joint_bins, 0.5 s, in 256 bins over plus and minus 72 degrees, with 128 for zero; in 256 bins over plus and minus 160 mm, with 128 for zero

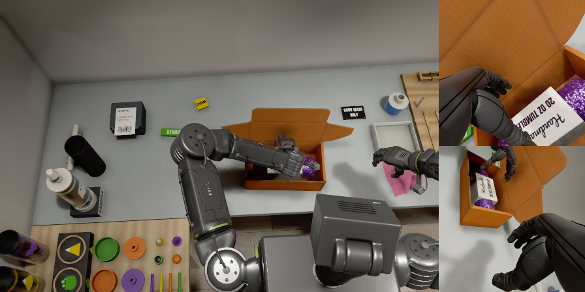R joints 66 96 -77 135 89 -44 -8, 372 -281 991, 0 0 -100, 70 71 0, 48, tips 12 9 105, 18 70 106, 3 70 105, -11 71 102, -23 72 92. L joints 97 18 -118 116 45 -71 108, 464 -2 928, 0 0 -100, -100 8 0, 81, tips 13 9 104, 17 -88 105, 3 -87 105, -11 -88 102, -24 -86 87. Torso joints 751. Base. Camera -39 188 2113, 42 3 -91, -4 -100 -5

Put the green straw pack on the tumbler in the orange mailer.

128 128 128 128 128 128 128 152 128 128 128 128 128 128 128 128 128 128 128 128 128 128 128 137 163 116 146 119 142 113 183 128 121 128 128 137 128 128 136 128 128 135 128 128 133 130 129 128 128 128
